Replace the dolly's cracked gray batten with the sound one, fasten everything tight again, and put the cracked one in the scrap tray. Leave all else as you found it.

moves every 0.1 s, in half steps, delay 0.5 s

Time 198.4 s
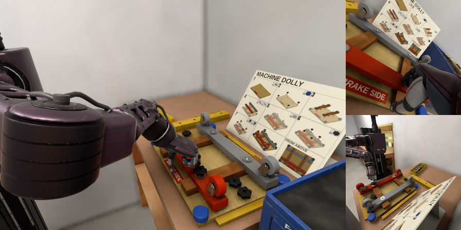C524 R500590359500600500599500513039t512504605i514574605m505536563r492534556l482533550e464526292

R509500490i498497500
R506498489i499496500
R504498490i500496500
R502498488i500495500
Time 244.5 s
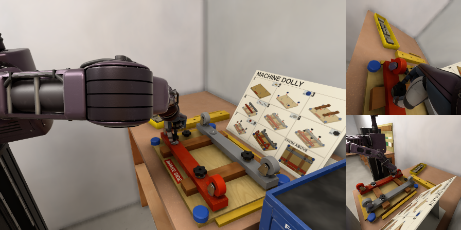C524 R491587399500600500534500594020t513516604i512559605m506538552r492535547l482535543e476520315

R500498504501570497500
R499498503501534497500
hold
hold
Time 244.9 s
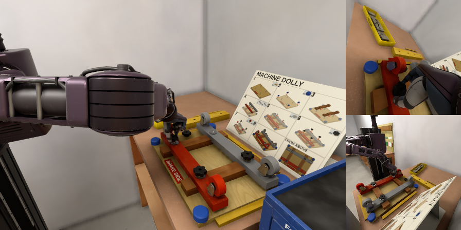C524 R491588399499600499554502584020t512516604i512559605m506538552r492535547l482535543e476524315

hold
Rt500514497r500501500
hold
R496500501
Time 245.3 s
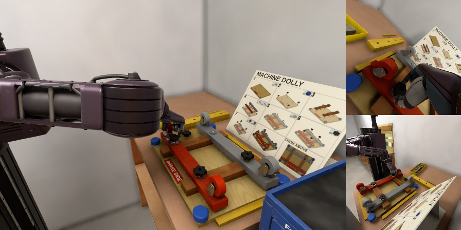C524 R492588399500600500587500550020t512517604i512560606m506538552r492535547l482536543e478528321

hold
hold
Rt500507499i501492499
R496496500t500499500i500499500
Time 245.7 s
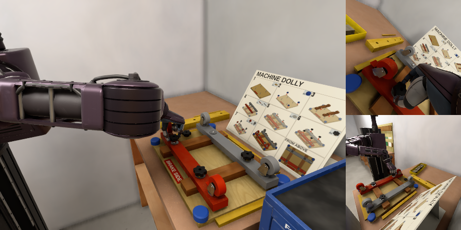C524 R492588399500600500587500550020t512517604i512560606m506538552r492535547l482536543e478528321

R495498498t500497500i500502500
R491502495t500495500i500503499
R489504494t500490500i500510499m500499502r500500501l500500501
R489502494t501489500i501514499m500499506r500499504l501498503
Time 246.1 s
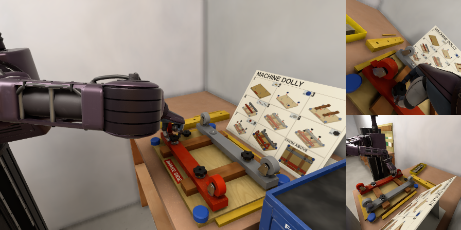C524 R492588399500600500587500550019t512517604i512560606m506538552r492536547l482536543e478528321

R490500496i501512499m500499507r500499503l501498505
R490500497i501504500m500499506r500499505l500499503
R495502498i500498500m500500504
R498504494l500500501
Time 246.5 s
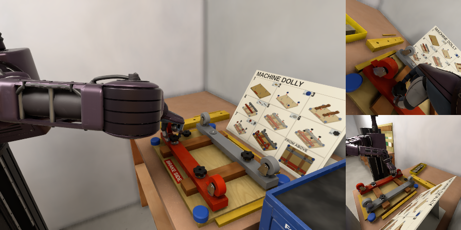C524 R491588399500600500587500550023t511515604i512563606m506538552r492536547l482536543e478528321

R493504462r500500502
R478502433m500500501l500500501
R445500449l500500501e486500454
R421500495i500495501r500499501l500499502e506484521
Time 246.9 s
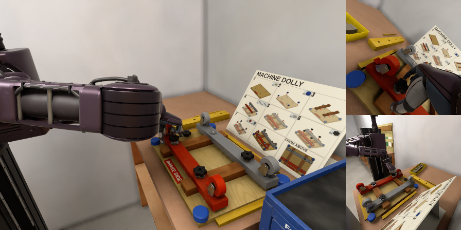C524 R490588398500600500587500550040t512505604i513578605m506537559r492535551l482534546e478529320

R442500555
R490500584498498501500
R546500557i500501500
R576500506
